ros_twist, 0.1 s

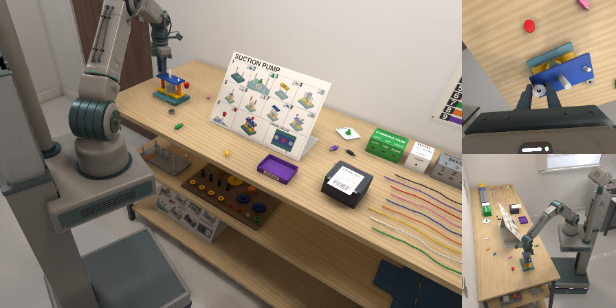R 474 435 119, -1 -1 -100, 0 -100 1, 27. Base. Camera -116 -840 751, 49 61 -62, 81 -58 7

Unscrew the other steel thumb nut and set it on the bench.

twist: {linear: {x: 0.000, y: 0.000, z: 0.000}, angular: {x: 0.06, y: 0.00, z: 2.18}}
gripper: {position: 0.000}
cmd_vel: {linear: {x: 0.000, y: 0.000}, angular: {z: 0.00}}
